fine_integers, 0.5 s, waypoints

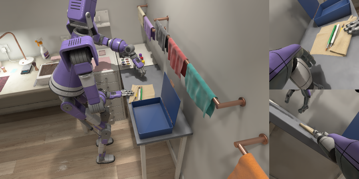R 257 6 674, 49 2 -87, 87 0 49, 30, tips 56 104 74, 26 143 96, 4 154 102, -18 145 97. L 422 190 779, 0 0 -100, -58 82 0, 59, tips 15 -9 124, 21 -84 125, 4 -84 125, -12 -84 122. Base. Camera 232 -1137 1757, 8 75 -65, 99 -16 -6
25749,561,67390,19336,19521,5291,2973,5554,10379,7411,2644,14319,9637,390,15384,10168,-1808,14510,9699,42221,19039,77853,-9510,29935,27,5949,1477,-934,12431,2123,-8387,12505,373,-8379,12496,-1244,-8440,12197,0,0,0

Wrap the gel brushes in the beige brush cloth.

25135,673,67381,19440,19485,5195,2957,5541,10379,7420,2637,14316,9640,382,15364,10193,-1778,14483,9760,42203,19029,77836,-9510,29935,26,5947,1480,-906,12429,2121,-8406,12505,375,-8393,12497,-1242,-8402,12195,2,-10,0
